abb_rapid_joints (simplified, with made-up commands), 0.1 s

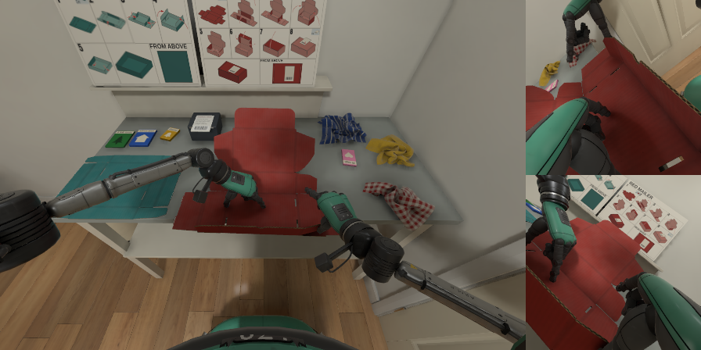R joints -6 58 -36 129 -28 -35 73, 409 -144 870, 49 17 -86, 82 26 51, 73, tips 15 -13 123, 15 105 124, 6 44 75, -10 40 66, -21 39 59. L joints 59 37 -79 83 96 -53 -60, 459 56 813, 1 0 -100, 3 100 0, 73, tips 15 14 122, 15 -105 123, 6 -44 75, -10 -41 66, -21 -39 59. Torso joints 308. Base. Head 0 45. Camera 105 0 1361, 66 0 -75, 0 -100 0
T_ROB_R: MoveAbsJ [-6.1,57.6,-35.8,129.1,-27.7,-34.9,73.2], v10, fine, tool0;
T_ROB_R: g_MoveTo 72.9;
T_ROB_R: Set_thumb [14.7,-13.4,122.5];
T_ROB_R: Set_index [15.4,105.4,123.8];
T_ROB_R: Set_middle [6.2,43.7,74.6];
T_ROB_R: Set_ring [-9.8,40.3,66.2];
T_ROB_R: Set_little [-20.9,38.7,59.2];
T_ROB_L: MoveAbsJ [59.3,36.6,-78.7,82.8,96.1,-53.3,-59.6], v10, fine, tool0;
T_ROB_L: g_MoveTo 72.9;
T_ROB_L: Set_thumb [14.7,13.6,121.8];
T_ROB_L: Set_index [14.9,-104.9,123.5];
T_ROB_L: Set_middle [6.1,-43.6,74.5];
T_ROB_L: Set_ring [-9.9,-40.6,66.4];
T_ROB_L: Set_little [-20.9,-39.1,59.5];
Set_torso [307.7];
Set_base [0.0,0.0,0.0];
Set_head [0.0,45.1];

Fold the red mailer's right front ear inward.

T_ROB_R: MoveAbsJ [9.3,51.6,-44.0,125.1,-12.0,-42.4,60.7], v800, fine, tool0;
T_ROB_R: g_MoveTo 71.8;
T_ROB_R: Set_thumb [15.5,-12.3,123.5];
T_ROB_R: Set_index [15.6,105.1,124.1];
T_ROB_R: Set_middle [6.2,43.7,74.7];
T_ROB_R: Set_ring [-9.9,40.4,66.0];
T_ROB_R: Set_little [-20.6,38.8,59.1];
T_ROB_L: MoveAbsJ [58.7,35.7,-79.4,81.0,95.7,-53.6,-60.8], v100, fine, tool0;
T_ROB_L: g_MoveTo 58.2;
T_ROB_L: Set_thumb [11.5,6.5,123.7];
T_ROB_L: Set_index [18.3,-91.2,127.1];
T_ROB_L: Set_middle [6.1,-42.9,74.6];
T_ROB_L: Set_ring [-9.9,-40.7,66.5];
T_ROB_L: Set_little [-21.3,-38.3,59.6];
Set_base [0.1,0.0,0.0];
